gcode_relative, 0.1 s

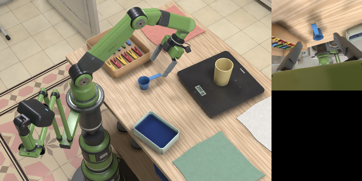R 302 204 953, -47 -33 -82, 59 -81 0, 104. Camera 450 -1051 2369, -13 61 -78, 99 16 -4

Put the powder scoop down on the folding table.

G91 G1 X0.9 Y1.3 Z5.5 A0.0 B0.0 C0.0 S104.0
